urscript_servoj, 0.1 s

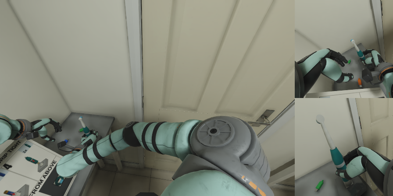R joints 55 8 -79 61 129 130 -36, 552 -102 104, 89 -12 -44, -14 -99 0, 21, tips 12 23 104, 17 56 105, 3 57 105. L joints 62 30 -49 84 84 -76 42, 533 7 233, -11 -13 -99, -78 63 1, 33, tips 13 -17 104, 21 -62 106, 5 -62 106. Torso joints 414. Base. Camera 58 -60 676, 54 -55 -64, -71 -71 1
servoj([0.9556, 0.1447, -1.3721, 1.0563, 2.2557, 2.2745, -0.6280]) # right
rq_move(189) # right
set_thumb([0.012, 0.023, 0.104]) # right
set_index([0.017, 0.056, 0.105]) # right
set_middle([0.003, 0.057, 0.105]) # right
servoj([1.0784, 0.5234, -0.8584, 1.4621, 1.4591, -1.3267, 0.7351]) # left
rq_move(152) # left
set_thumb([0.013, -0.017, 0.104]) # left
set_index([0.021, -0.062, 0.106]) # left
set_middle([0.005, -0.062, 0.106]) # left
set_torso([0.414])
set_base([0.000, 0.000, 0.0000])

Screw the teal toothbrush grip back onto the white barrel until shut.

servoj([0.9501, 0.1589, -1.3745, 1.0804, 2.2534, 2.2659, -0.6289]) # right
rq_move(186) # right
set_thumb([0.012, 0.022, 0.104]) # right
set_index([0.017, 0.057, 0.105]) # right
set_middle([0.003, 0.058, 0.105]) # right
rq_move(151) # left
set_base([0.000, 0.000, 0.0005])
